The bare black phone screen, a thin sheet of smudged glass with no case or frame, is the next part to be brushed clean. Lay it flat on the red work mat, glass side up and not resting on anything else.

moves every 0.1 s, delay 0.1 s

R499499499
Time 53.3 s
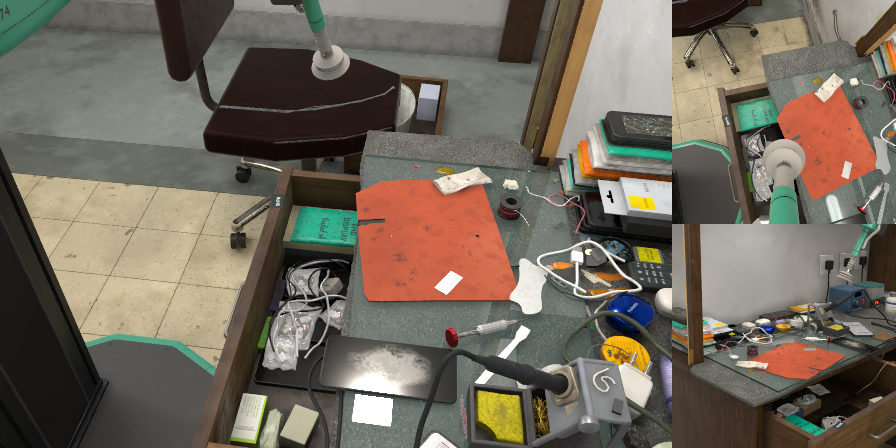C542 R497581411523592530594486470040e436453391

R501501491499500500500
R504504479498500500500
R505509468498500500500
R506514459497501500500
R507518455497501500500
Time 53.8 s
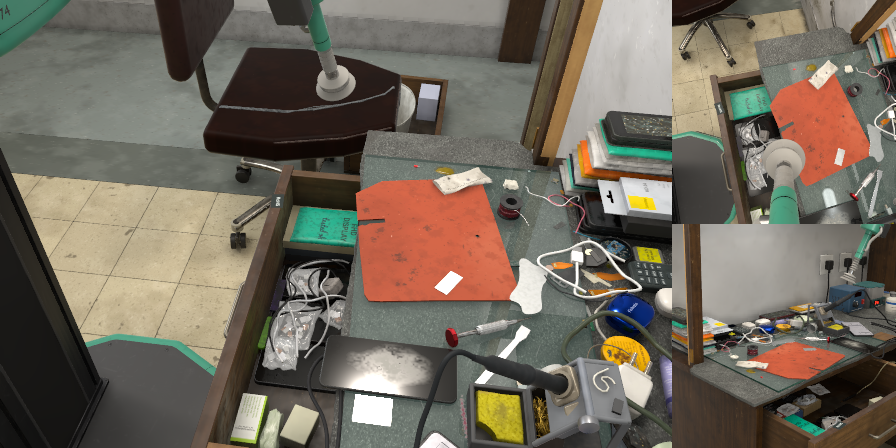C542 R500585398523593527594485470040e440455386

R506521457497500501500
R504525458496500501500
R504528459496501500500
R504529461496501499500
R504531463496500500500
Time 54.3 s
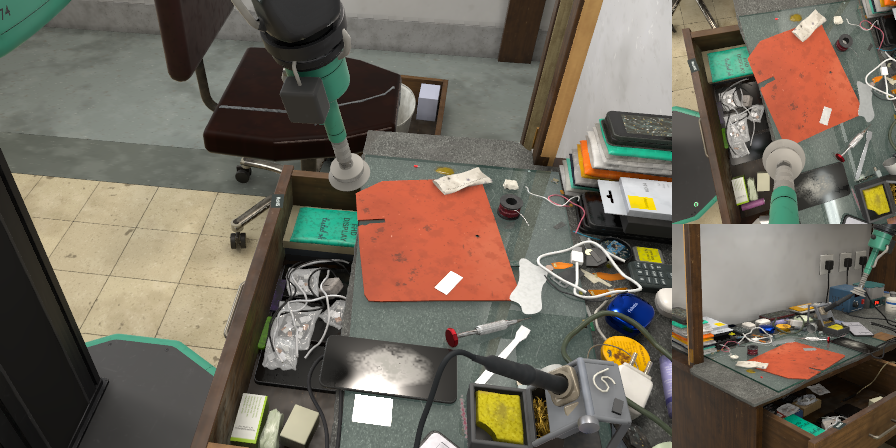C542 R503597377522595522594485470040e448464377

R505533465496500500500
R505534467496501500500
R506537468496501500500
R508537472496501500500
R509534478496501499500
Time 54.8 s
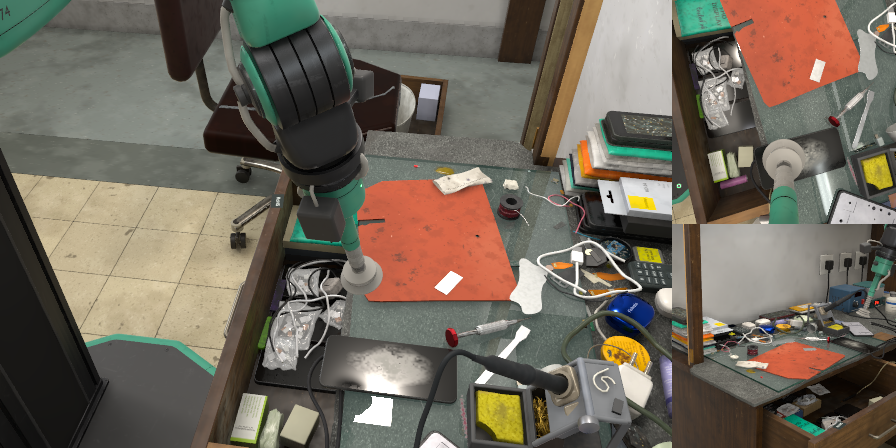C542 R507619357521596515594484470040e459484363

R509526486496500499500
R506516493
R503506497
hold
hold
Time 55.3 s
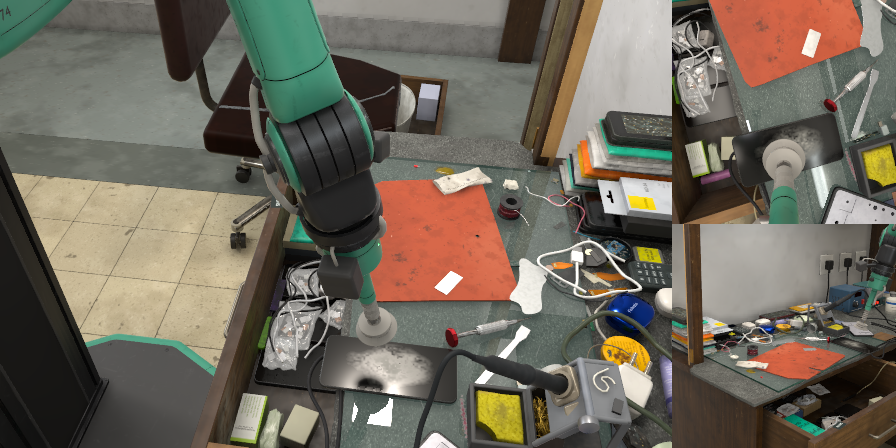C542 R510627353522597512594482471040e462491361

hold
hold
R499499500
R498498500
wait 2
R500501499499500501500
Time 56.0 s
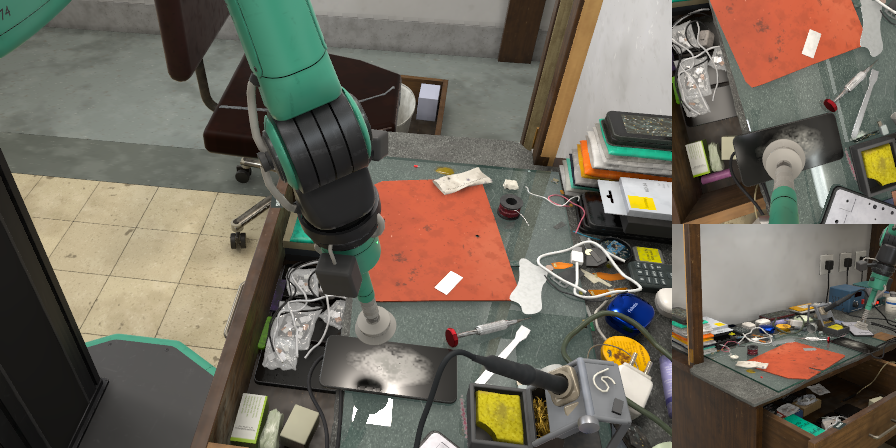C542 R510627353522597512594482471040e462491361

R505509497497500505500
R509517495496500509500
R510522495495500511500
R507522495494500511500
R504519497494500509500
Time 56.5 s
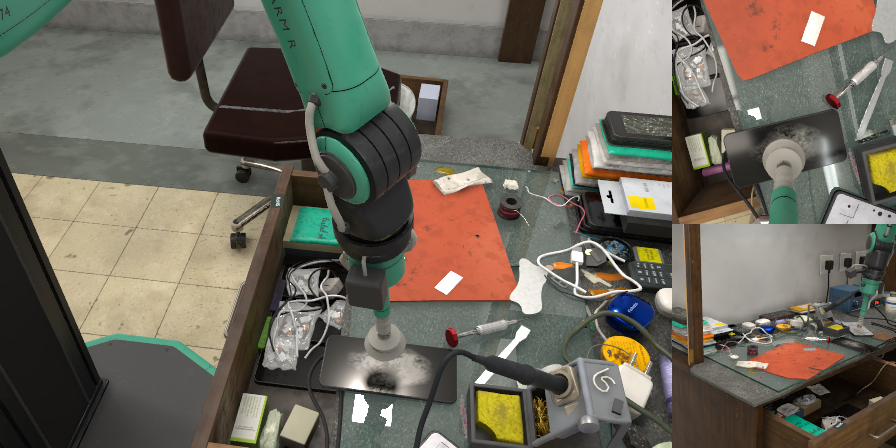C542 R514635351508600506596494472040e471501364

R501516498495500506500
R499516498497501503500
R499516499
R499511500500500500500
hold
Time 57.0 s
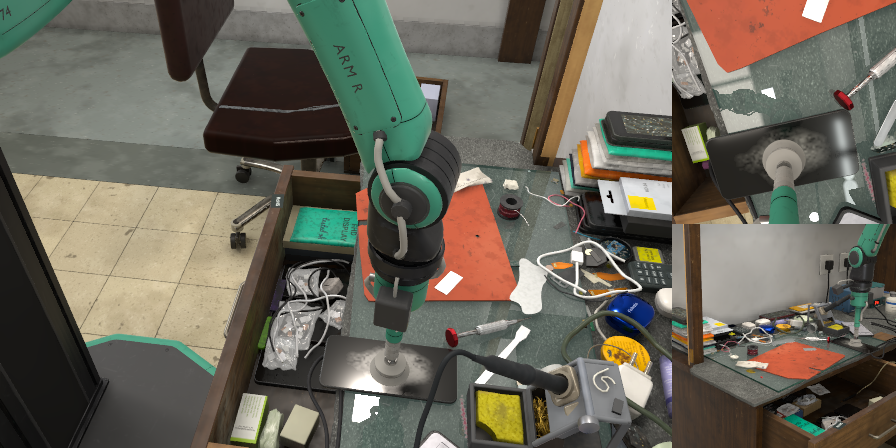C542 R515644351500600500596500471040e473510366

hold
R499500500500500500460
hold
hold
hold
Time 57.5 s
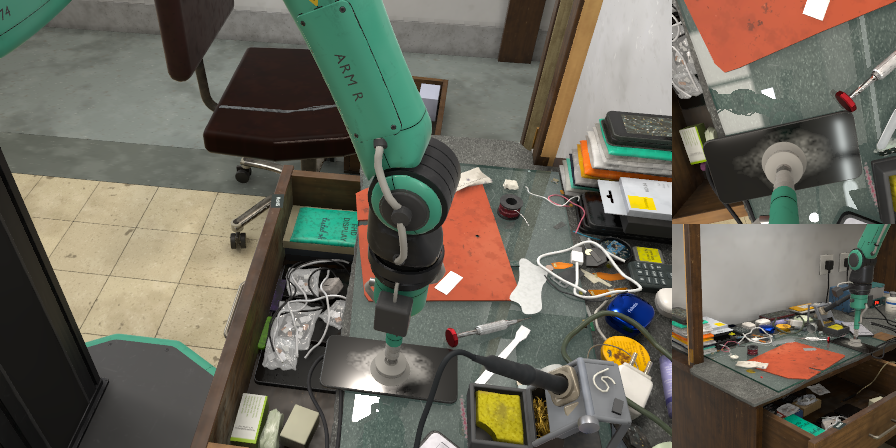C542 R515645351500600500596500472000e473511366

hold
hold
hold
hold
hold
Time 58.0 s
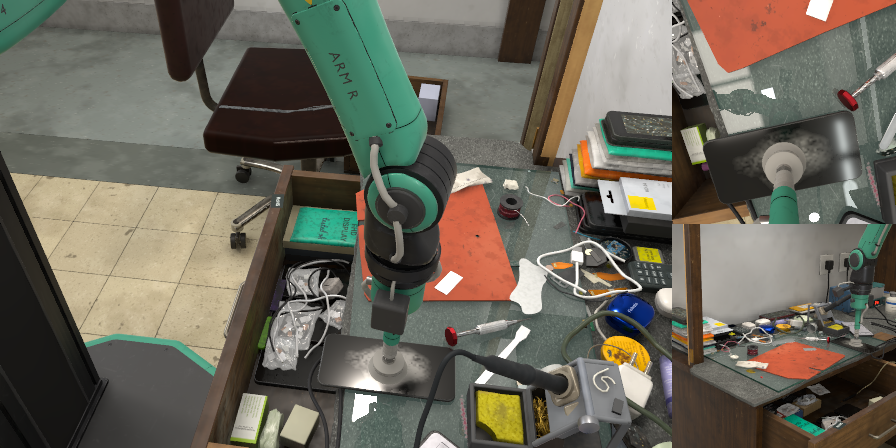C542 R514645351500600500596500472000e474511366

hold
R502501498
hold
hold
R501501499
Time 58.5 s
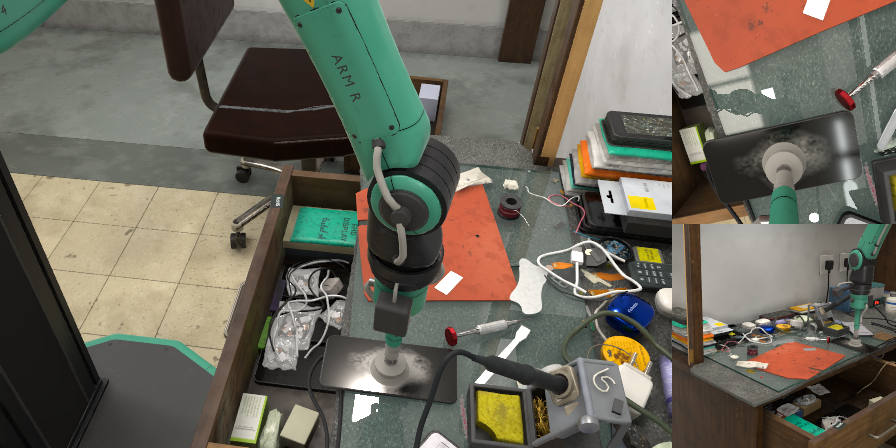C542 R515645350500600500596500472000e474512366

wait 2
R500494498499500497500
R499483497497500492500
R501474505496495491500
R506471519496488492500
R512475532497483493500
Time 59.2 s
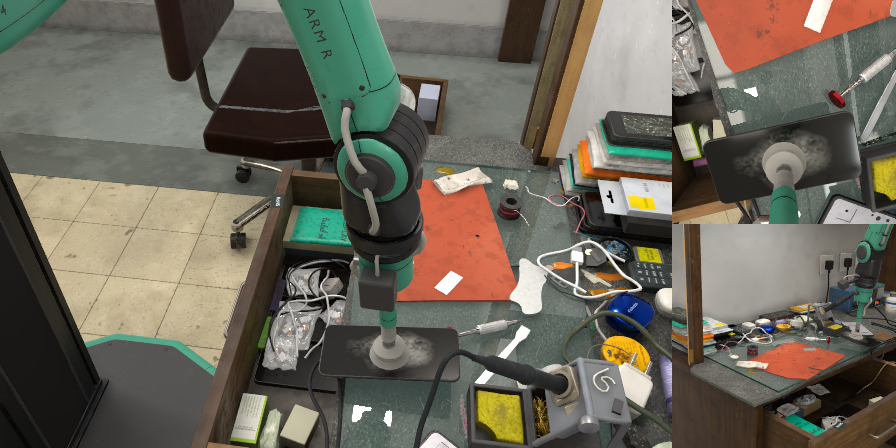C542 R515634354513599495597486480000e471498369

R515483540498482495500
R516490544498482496500
R517494547499481497500
R517498548499481499500
R517502547499481501500
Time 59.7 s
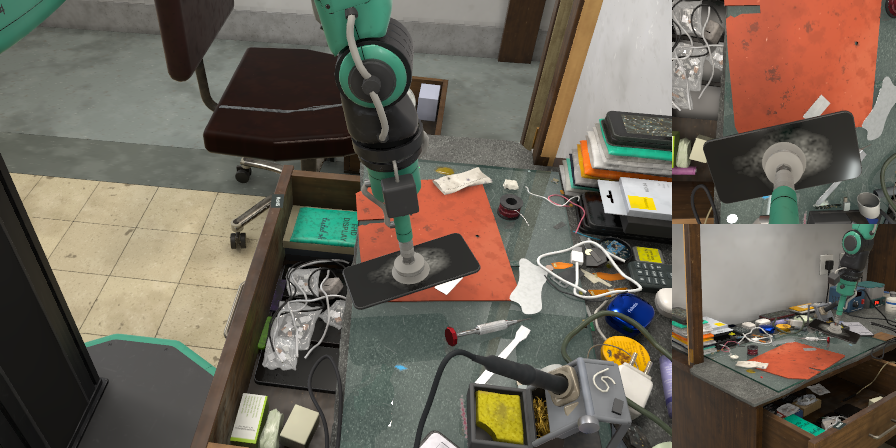C542 R523629379521598497596479516000e473493385

R517507547500481504500
R517511547500482506500
R515517543499483507500
R513522536499483508500
R510524527499483509500
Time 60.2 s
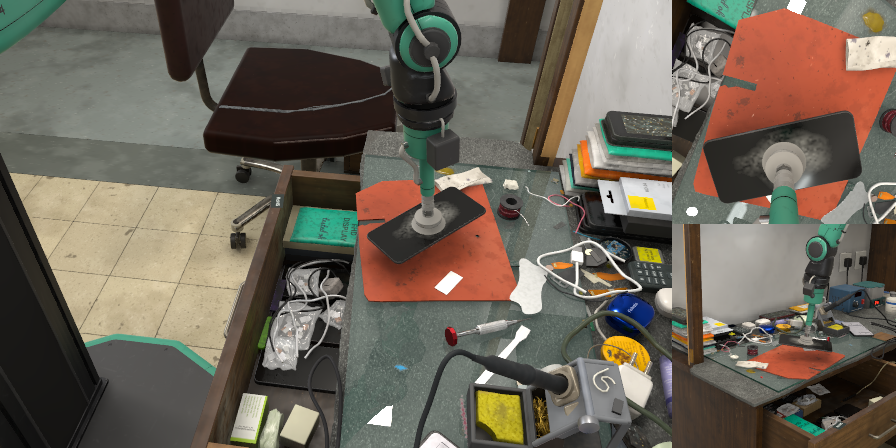C542 R531636404510599500587491548000e477506399

R506524516499484509500
R503518507500489506500
R502512502
R502506500
hold
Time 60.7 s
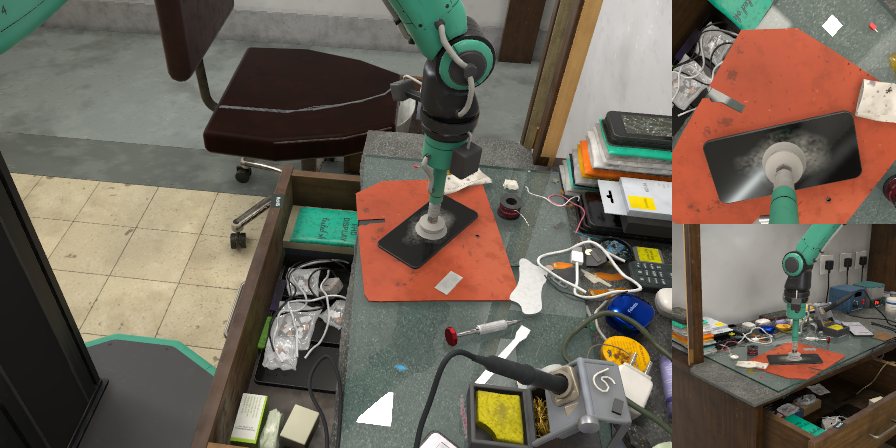C542 R533644409500600499578500562000e479519402

hold
R500503499500500500530
hold
hold
hold
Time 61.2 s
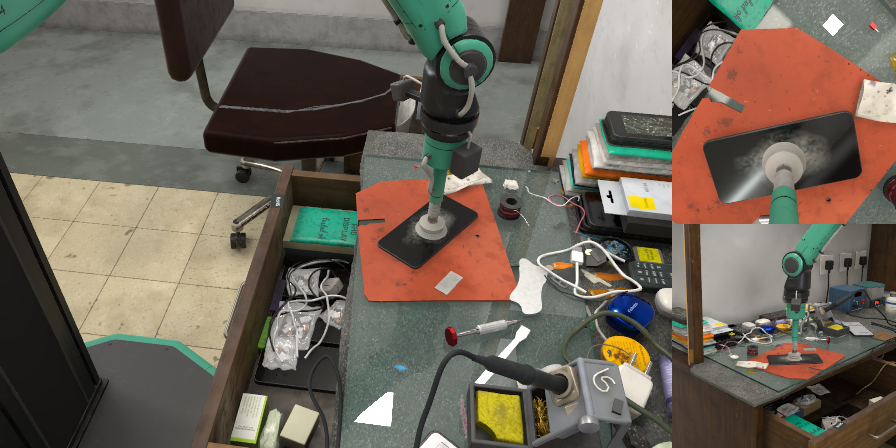C542 R533645409500600499578500563040e479519402

R500496499
R499485499501501499500
R499474499502501496500
R497466498502500491500
R495463498501500487500
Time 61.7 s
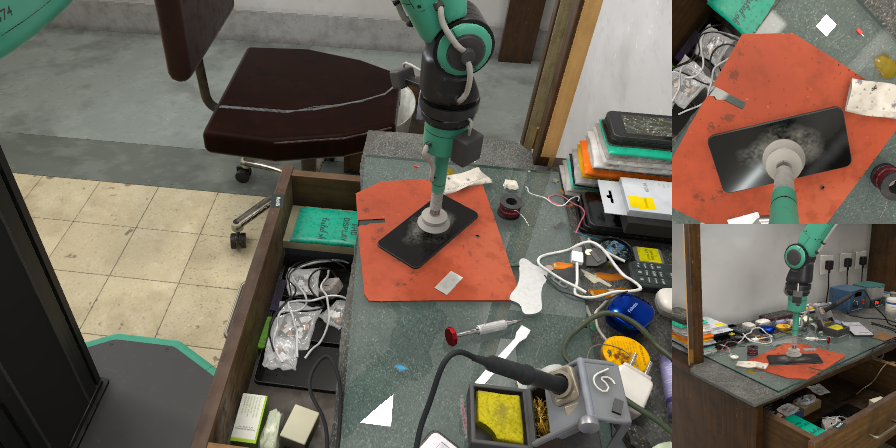C542 R533635409507600502578493562040e477506401

R493464498501500485500
R492469499502500486500
R492477498502500489500
R493484498501500492500
R496492499500500496500
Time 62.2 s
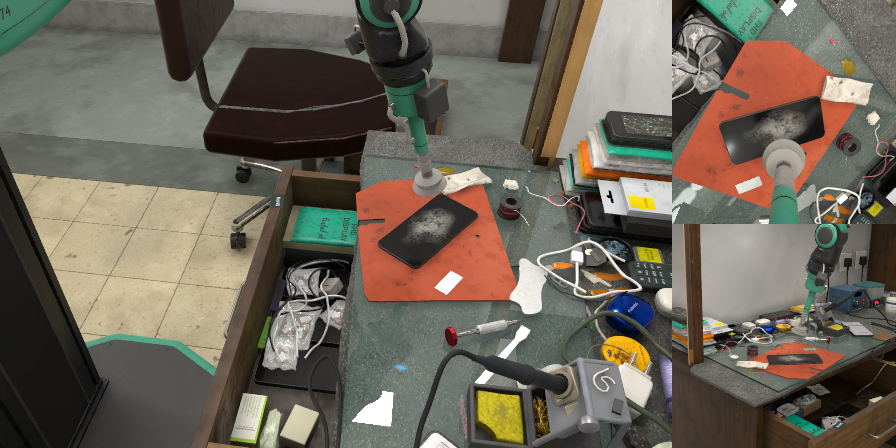C542 R529620408530595504574474562040e469487400

hold
hold
hold
hold
hold
R498498499
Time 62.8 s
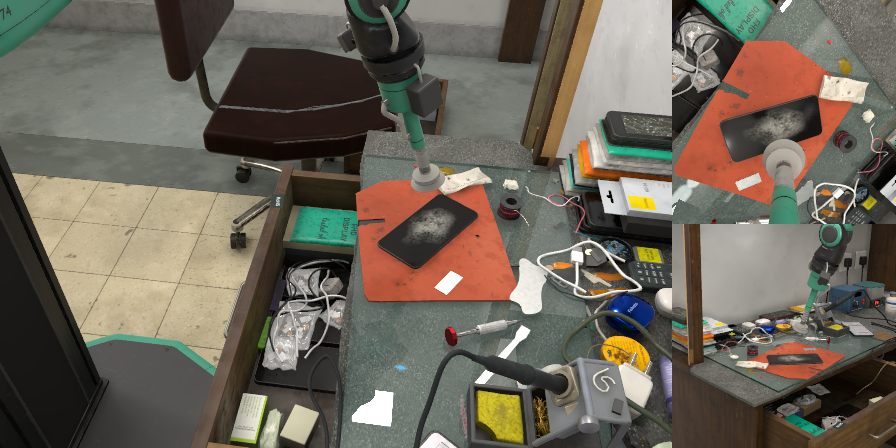C542 R529620408531595504574473562040e469486400

R497498499
hold
hold
hold
hold
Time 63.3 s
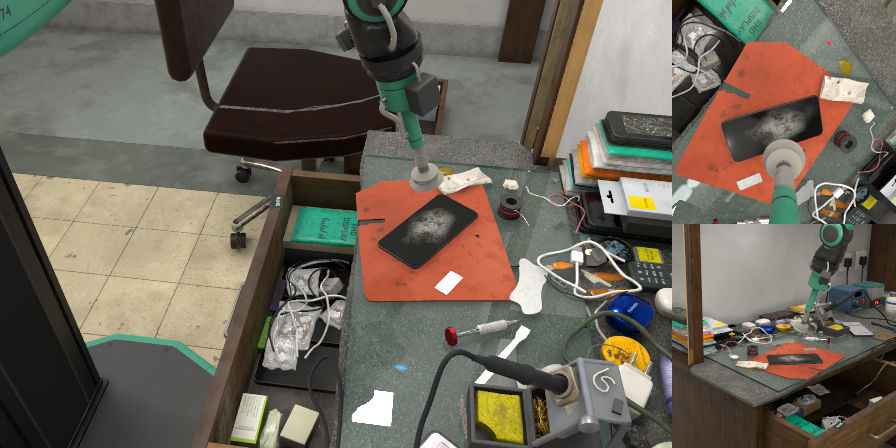C542 R529620408531595504574473562040e469486400

hold
hold
hold
hold
hold
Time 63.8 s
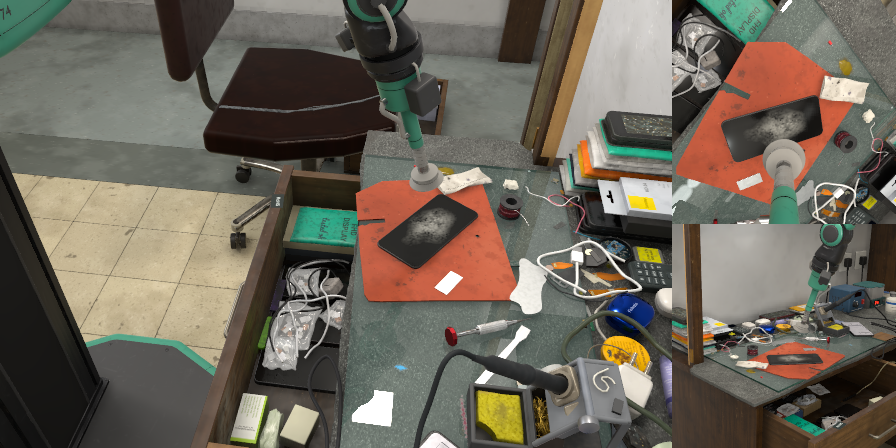C542 R529620408531595504574473562040e469486400

done
